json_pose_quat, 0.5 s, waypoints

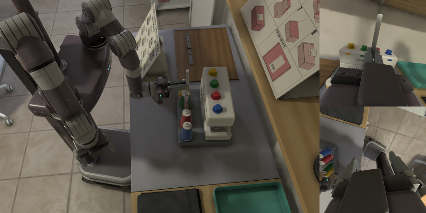R 247 -364 372, 0 0 -100, -77 -64 -1, 94. L 499 55 292, 97 17 18, 17 -99 0, 11. Base. Camera 569 -677 1226, -14 53 -83, 98 18 -5
{"right": {"position": [0.247, -0.364, 0.372], "rotation": [0.002, -0.906, 0.424, -0.002], "gripper": 0.094}, "left": {"position": [0.499, 0.055, 0.292], "rotation": [0.065, -0.640, -0.055, -0.764], "gripper": 0.011}, "base": [0.000, 0.000, 0.000]}

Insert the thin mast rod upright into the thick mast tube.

{"left": {"position": [0.500, 0.055, 0.286], "rotation": [0.069, -0.643, -0.052, -0.761], "gripper": 0.000}}
